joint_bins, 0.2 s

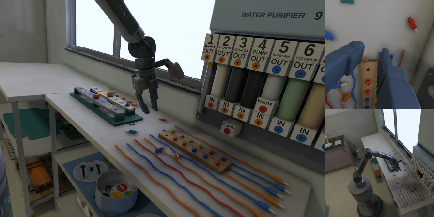R joints -15 30 101 -7 30 105, 644 146 940, 33 3 -94, 94 8 33, 27. Torso joints 134. Base. Camera 292 -493 1197, 50 80 -33, 87 -48 15

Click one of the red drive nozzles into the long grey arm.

146 134 122 134 130 120 75 128 128 128 128
